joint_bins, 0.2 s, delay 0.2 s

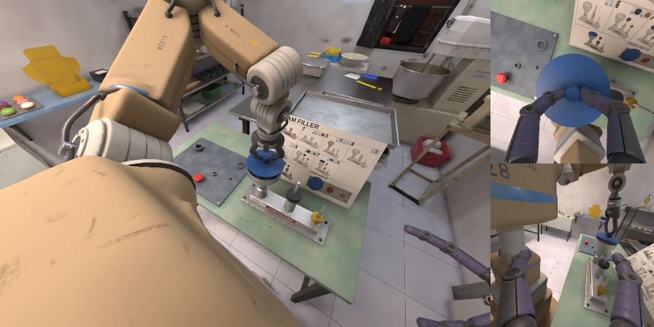R joints 78 32 -89 73 -51 70 110, 348 -71 1096, -50 85 -14, 84 52 16, 126, tips 0 -74 146, 0 74 147. L joints 130 40 -130 131 -72 0 -55, 358 345 1043, 23 21 -95, 66 -75 0, 18, tips 0 19 145, 0 -16 145. Torso joints 569. Base. Head 54 47. Camera 66 65 1438, 41 55 -73, 80 -59 0

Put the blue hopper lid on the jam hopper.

128 128 128 128 128 128 128 255 128 128 128 128 128 128 125 128 127 128 129 125 128 7 128 128 128 128 128 128 128 128 128 128 128 128
